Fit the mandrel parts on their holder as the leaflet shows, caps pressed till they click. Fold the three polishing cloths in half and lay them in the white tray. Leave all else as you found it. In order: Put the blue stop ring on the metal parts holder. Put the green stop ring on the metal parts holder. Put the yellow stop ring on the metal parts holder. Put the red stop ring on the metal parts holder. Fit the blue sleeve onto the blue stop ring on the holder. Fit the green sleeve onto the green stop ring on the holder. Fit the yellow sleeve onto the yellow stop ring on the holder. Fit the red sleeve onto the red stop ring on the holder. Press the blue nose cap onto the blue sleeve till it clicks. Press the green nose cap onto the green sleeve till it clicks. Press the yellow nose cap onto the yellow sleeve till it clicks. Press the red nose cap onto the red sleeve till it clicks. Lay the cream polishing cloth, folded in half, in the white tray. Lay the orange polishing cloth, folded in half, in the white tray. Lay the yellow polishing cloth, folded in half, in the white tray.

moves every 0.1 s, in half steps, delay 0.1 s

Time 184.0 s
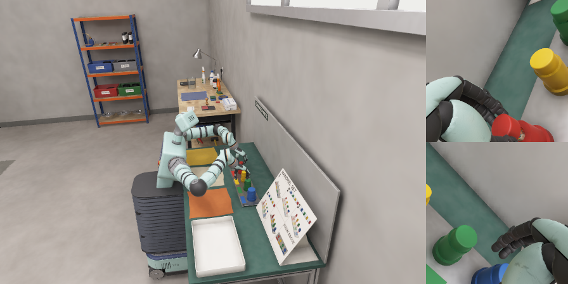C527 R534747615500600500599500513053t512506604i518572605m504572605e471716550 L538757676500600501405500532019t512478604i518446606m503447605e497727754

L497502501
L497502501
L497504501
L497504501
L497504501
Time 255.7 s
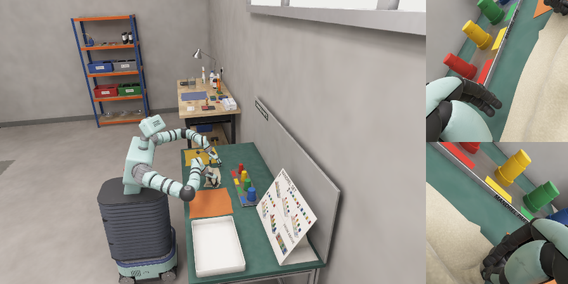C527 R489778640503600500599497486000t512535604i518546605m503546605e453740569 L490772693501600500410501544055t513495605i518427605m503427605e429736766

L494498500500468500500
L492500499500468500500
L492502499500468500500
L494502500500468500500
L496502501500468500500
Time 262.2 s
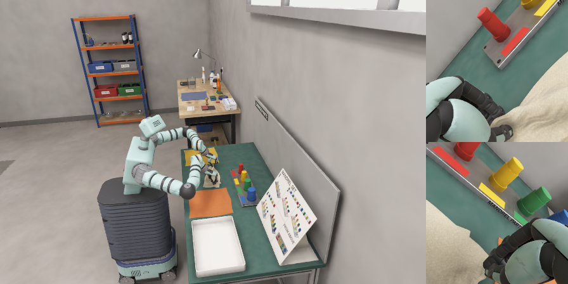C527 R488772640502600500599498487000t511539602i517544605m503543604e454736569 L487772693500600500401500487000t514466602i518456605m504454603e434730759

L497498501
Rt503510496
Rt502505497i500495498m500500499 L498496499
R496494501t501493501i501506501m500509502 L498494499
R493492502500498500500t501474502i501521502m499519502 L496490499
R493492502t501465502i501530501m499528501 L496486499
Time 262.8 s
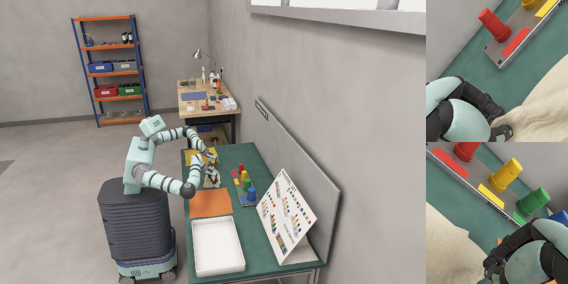C527 R488772640502600500599498487000t512537603i518546605m503547605e454736569 L487772693499600500401499487000t514466602i518456605m504454603e434730759

R493490502500496500500i500526500m501521500 L498484499
R491488503500496500500m501516499 L498482499
R491488503500496500500i500505499 L496480499
R491488503500496500500 L496478501
R491488503500496500500t501500500m500501500 L497478501
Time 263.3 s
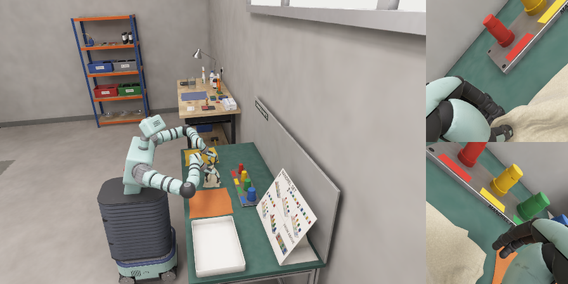C527 R486769641502600500599498490059t512504604i518575606m503574605e454734569 L487767693500600500401500487000t514466602i518456605m504454603e434727759

R491488503500496500500 L498480499
R492490504t500501500 L496480499
R495492503500498500500 L496482499
R495494503 L498484499
L498486499
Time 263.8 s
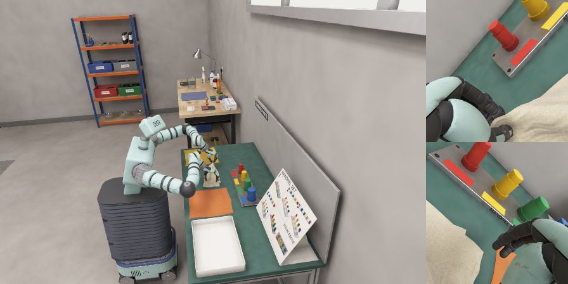C527 R485767642502600500600498493058t513504604i518575605m503575605e454733569 L487763693499600500401499487000t514466602i518456605m504454603e434724759

L496490499
hold
hold
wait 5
R500500500500496500500
R501504503500492500500
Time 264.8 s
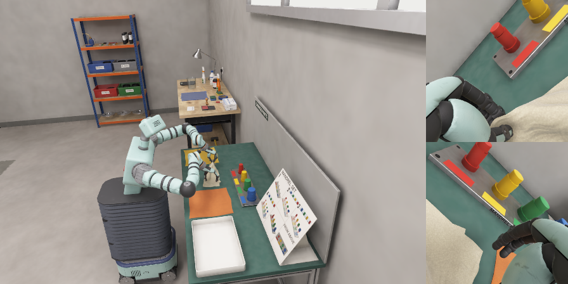C527 R485768642502600500600498494058t513504604i518575605m503575605e454733569 L486762692500600500401500487000t514466602i518456605m504454603e434723759

R505508504500488500500
R506512506500482500500
R506516506500478500500
R506518506500480500500
R505520504500486500500
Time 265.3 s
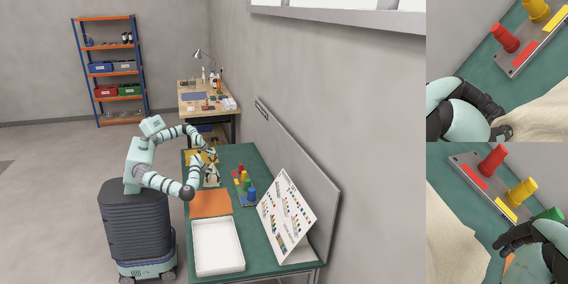C527 R487772643502600500600498509058t513504604i518575605m503575605e453738568 L486762692499600500401499487000t514466602i518456605m504454603e434723759

R503522503
R499516502
R497512501
hold
hold
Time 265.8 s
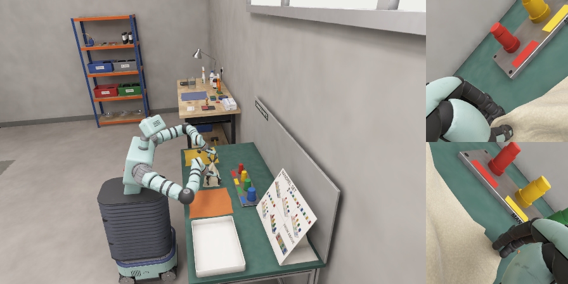C527 R488777644502600500599498513058t513504604i518575605m503575605e451743567 L486762692500600500401499487000t514466602i518456605m504454603e434723759

hold
R498500499
R498504499
R498506499
R498506499
R498508499
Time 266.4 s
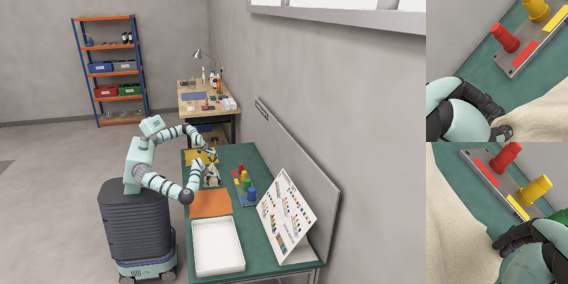C527 R488778644502600500599498513059t513504604i518575605m503575605e451744567 L486762692500600500401500487000t514466602i518456605m504454603e434723759

hold
R498506499
hold
Rt500500501 L500496500
hold
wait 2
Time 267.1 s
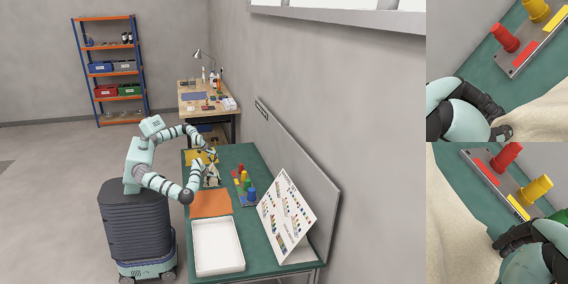C527 R488778644501600500599499513058t513504605i518575605m503575605e451744567 L486762693500600500401500487000t514466602i518456605m504454603e434723759

hold
R498506499t500504500i499495500m500494500
Rt500510500i499489500m500489500
Ri500488500m500488500
Rt500511500i500489500m500488500
Rt500498500i500488500m500487500
Rt501506500i500496499m500498499
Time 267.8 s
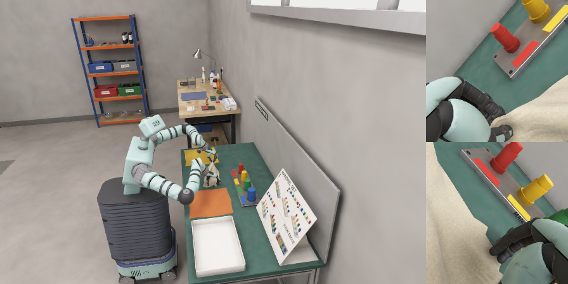C527 R488778644501600500599499513046t512506605i518564606m503564606e451744567 L486762692500600500401500487000t514466602i518456605m504454603e434723759

Rt502522497i500489497m500495498
Rt503536492i499483493m501492496
Rt503538491i499483494m501490497
Rt503532490i499485495m500489497
Rt502518493i500488497m500490498
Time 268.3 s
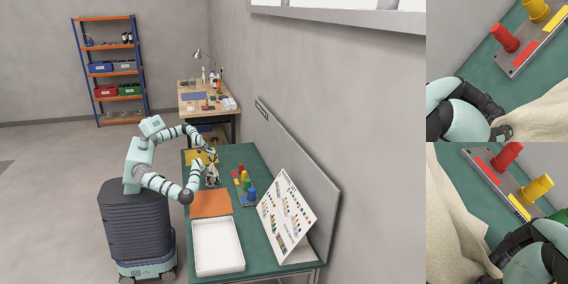C527 R488779644501600500599499513008t514529601i517545601m504553603e451745567 L486762692500600500401500487000t514466602i518456605m504454603e434724759

Rt501516493i500487496m500491498
Rt502518492i500486495m500492499
Rt501514495i500488496
Rt500509497i500491498m500496500
Rt499508498
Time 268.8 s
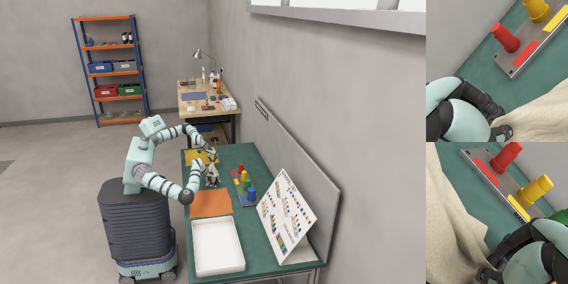C527 R488778644502600500599498513000t515531602i519543603m503545602e451745567 L486762693500600500401500487000t514466602i518456605m504454603e434723759

Rt499510497m501495500
Rt499508498i498494498m500496500
Rt499504499i499495499m500497500
Rt499502500i499497500m500498500
Rt499500501
Ri500498500m500499501
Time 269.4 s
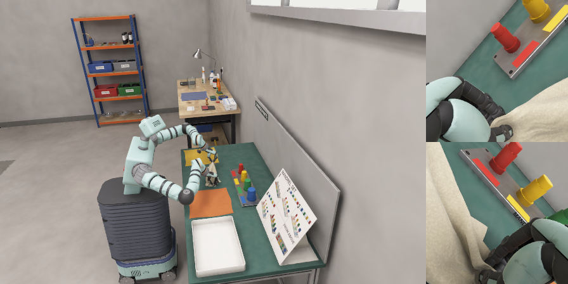C527 R488778644502600500599498513001t514530603i518542604m503544604e451744567 L486762693500600500401500487000t514466602i518456605m504454603e434723759

Rt499499501i500499500
Rt499504499i500495499m500497500
Rt500510496i499491496m501495498
R496504499t500514495i499488495m501494497
Rm501493497
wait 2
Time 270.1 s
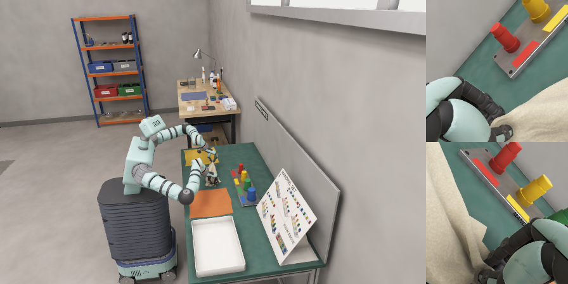C527 R488778644502600500599498513000t515530604i519542605m504543605e451744567 L486762692500600500401499487000t514466602i518456605m504454603e434723759

hold
R497494501
R496490501
R496482501
R498472499499500502500
R500466500
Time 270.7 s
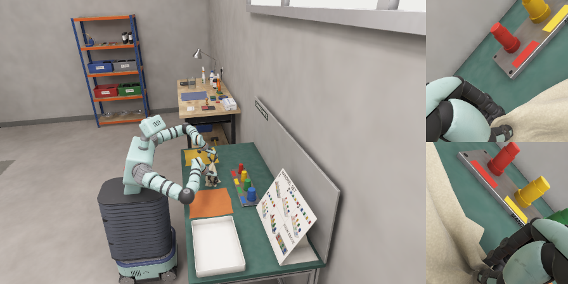C527 R488776644501600500599499513000t515530604i519542605m504542605e452743567 L487762692499600500401499487000t514466602i518456605m504454603e434723759

R500464500
R500466500501500503500
R498470499
R498476499
R498484499
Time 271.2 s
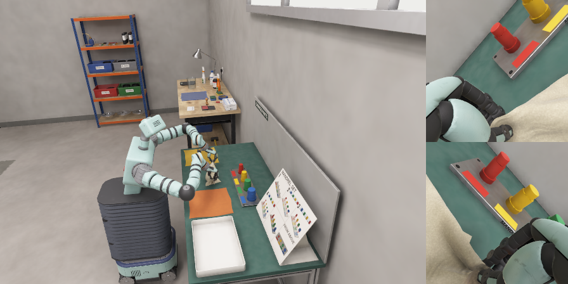C527 R489767643500600500599500513000t515530604i519542605m504542605e453737567 L487762692500600500401500487000t514466602i518456605m504454603e434723759

R497490501
R497494501
hold
hold
R500490500 L496490501
R500480500 L495480503
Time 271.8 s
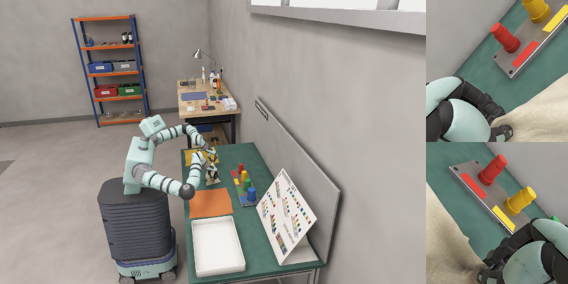C527 R489766644500600500599500513000t515530604i519542605m504542605e453736567 L487762692500600500401499487000t514466602i518456605m504454603e434723759

R502470501 L493472502501500498500
R503462499 L491466503
R503454499 L492458504
R503450499498500499500 L492452504
R503448499 L493450502
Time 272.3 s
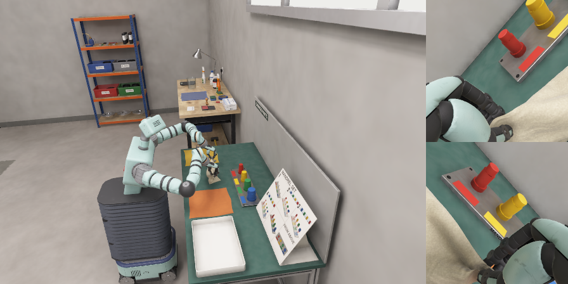C527 R490758643500600500599500513000t515530604i519542605m504542605e454731568 L485754693500600500401500487000t514466602i518456605m504455603e433718759

R503446499 L496450501
R500446500 L497450501
R498446499 L497450501
R498448499e503480509 L498452499
R498448499 L496452499
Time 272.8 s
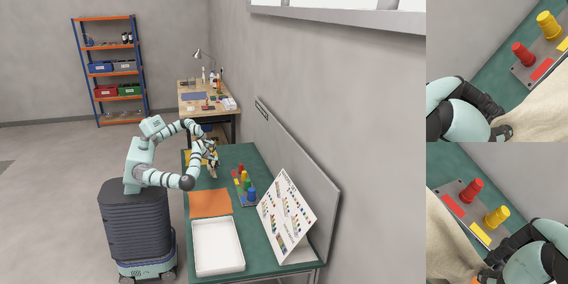C527 R491744643500600500599500513000t515530604i519542605m504542605e454721569 L485741694500600500401500487000t514466602i518456605m504455603e432710759

R498448499 L496450501
R498446499 L496450501
R498446499 L497450501
R498446499 L497450501
R498448499 L498452499
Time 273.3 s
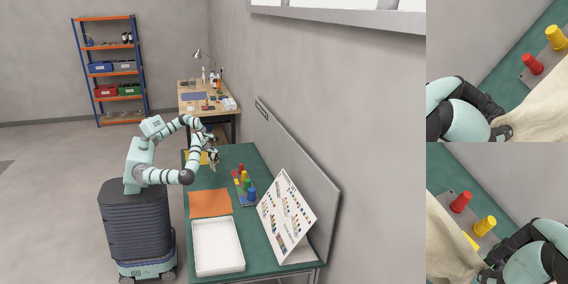C527 R491730643500600500599500513000t515530604i519542605m504542605e454713571 L484728694500600500401500487000t514466602i518456605m504455603e431703757

R498448499 L496452499
R498446499 L496450499
R497446501 L496450501
R497448501e502482520 L496452501
R498448499 L497452501e502488486
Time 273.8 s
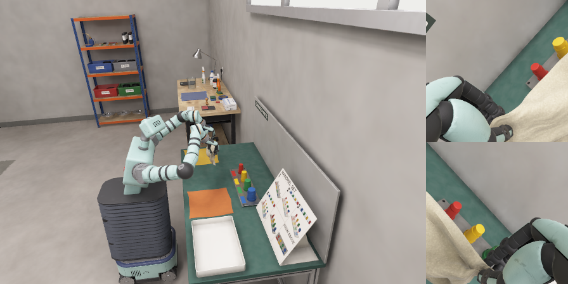C527 R491717643500600500599500513000t515530604i519542605m504542605e452704574 L484716694500600500401500487000t514466602i518456605m504454603e429695754

R498454499 L497456501
R497460501 L497464501
R498468499 L496470499
R496478499 L496478499
R496488499 L497488501
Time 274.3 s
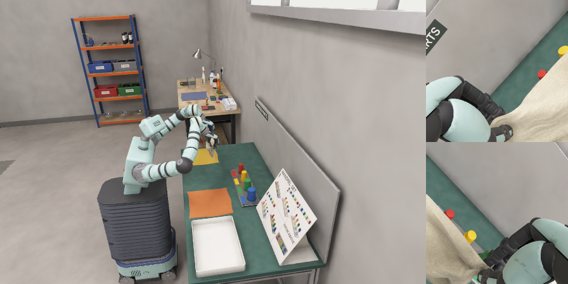C527 R491706643500600500599500513000t515530604i519542605m504542605e451698577 L484705694500600500401500487000t514466602i518456605m504454603e428691752

R498494499
hold
hold
hold
hold
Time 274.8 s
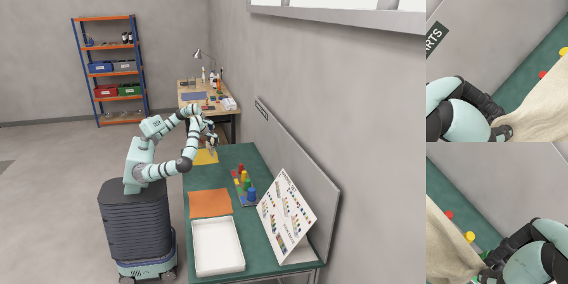C527 R491704643500600500599500513000t515530604i519542605m504542605e451697577 L484704694500600500401500487000t514466602i518456605m504454603e428690751

R497496501 L497504497496500499500
R497494501 L497512495490500497500
R497492501 L498520493484500497500
R497490501 L499526491482500498500
R496490499 L497532489478500497500
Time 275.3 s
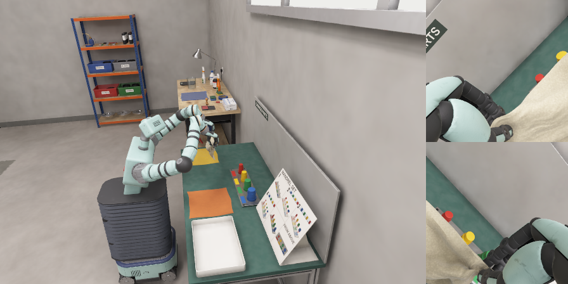C527 R491704643500600500599500513000t515530604i519542605m504542605e451697577 L484707693502600493401501487000t514466602i518456605m504455603e428693754

R496490499 L497536484474500496500
R496488499 L497540484472500497500
R497488501 L499538485472500497500
R497488501 L499538483474500496500
R496488499 L500538481474500496500t501490496
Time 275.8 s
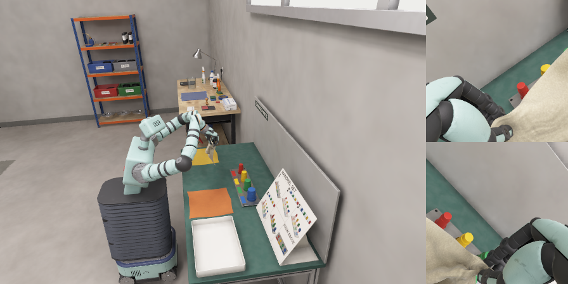C527 R491701643500600500599500513000t515530604i519542605m504542605e451695578 L484718688504595470401500487000t514466602i518456605m504455603e429704760

R496488499 L499536479472500497500e506562513
R496488499 L498536474472500497500e505562510
R498490499 L499536472474500496500e504558508
R498488499 L497534470474500496500
R496488499 L498534468472500495500
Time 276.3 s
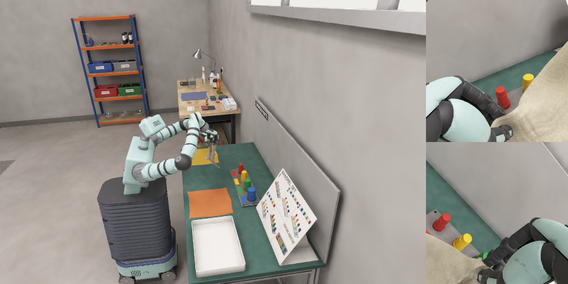C527 R491699643500600500599500513000t515530604i519542605m504542605e450694578 L485728681507585447401500486000t514466602i518456605m504455603e429719764

R496488499 L500532466472500495500
R498490499 L499528470476500496500
R497492501 L498524474480500496500
R496492501 L498518480484500497500
L498512487490500499500
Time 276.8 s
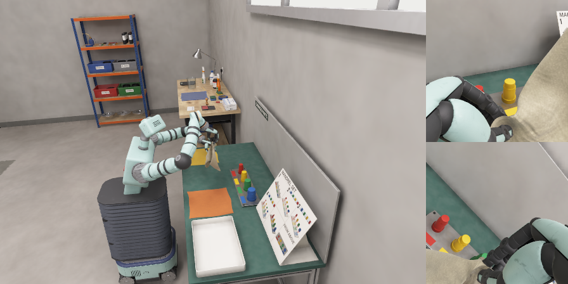C527 R491697643500600500599500513000t515530604i519542605m504542605e450693579 L485737672510570429401500486000t514466602i518456605m504455603e430733764

L498504493494500500500
hold
hold
hold
hold
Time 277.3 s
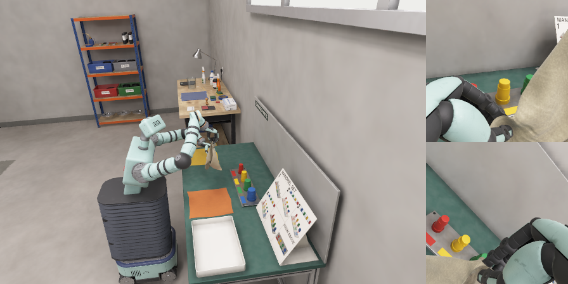C527 R491697643500600500599500513000t515530604i519542605m504542605e450692579 L485738670510566425401500486000t514466602i518456605m504455603e430737764

hold
hold
Lt501490497i499509497
Lt500499500i500499500m500494502
Lt499516502i500483501m499483502
Lt499526502i500476501m500479502
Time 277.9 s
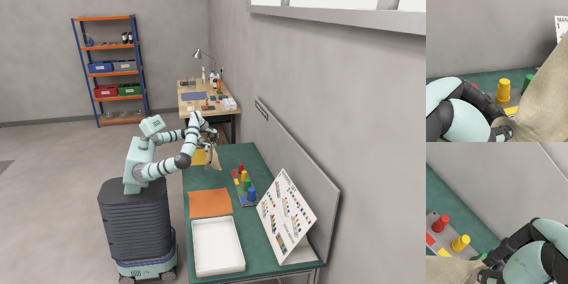C527 R491697643500600500599500513000t515530604i519542605m504542605e450692579 L485738670510566425401500486001t513467603i517454605m504452604e430737764

Lt500526501i500476500m500479500
Lt500516500m500487500
hold
hold
hold
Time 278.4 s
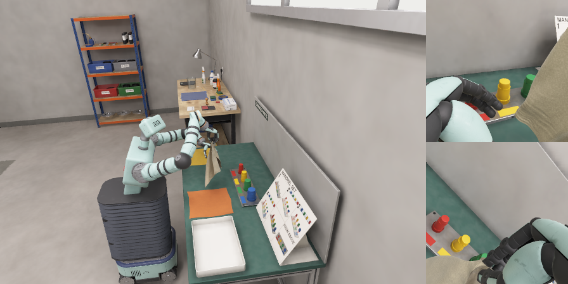C527 R491697643500600500599500513000t515530604i519542605m504542605e450692579 L485738670510566425401500486051t513493604i518429605m504429605e430737764

hold
hold
hold
hold
hold
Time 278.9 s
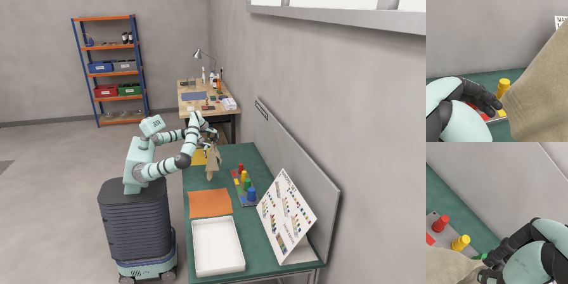C527 R491697643500600500599500513000t515530604i519542605m504542605e450692579 L485738670510566425401500486052t513493604i518429605m504428605e430737764

hold
L497494503
L496490507
L494486511
L495484515
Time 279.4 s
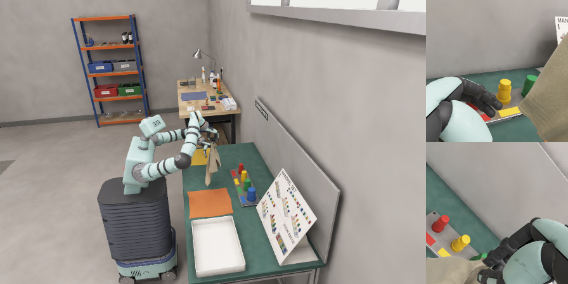C527 R491697643500600500599500513000t515530604i519542605m504542605e450692579 L485737671510566425401500486052t513493604i518429605m504428605e429736764

L496482518
L495482515
L496484511
L497488510
hold
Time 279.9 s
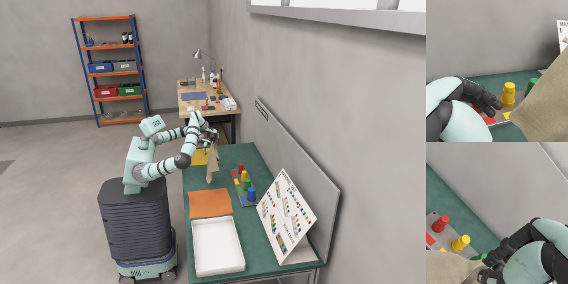C527 R491697643500600500599500513000t515530604i519542605m504542605e450692579 L484734675510566425401500486052t513493604i518429605m504428605e427734767

hold
hold
hold
hold
hold
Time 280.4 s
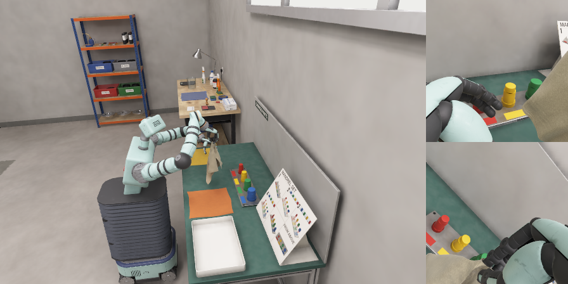C527 R491697643500600500599500513000t515530604i519542605m504542605e450692579 L484734676510566425401500486052t513493604i518429605m504428605e427733768

hold
hold
hold
hold
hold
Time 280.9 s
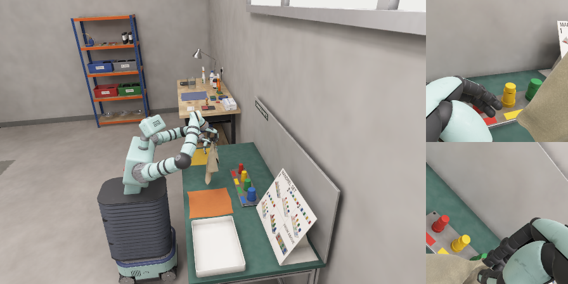C527 R491697643500600500599500513000t515530604i519542605m504542605e450692579 L484734676510566425401500486052t513493604i518429605m504428605e427733768

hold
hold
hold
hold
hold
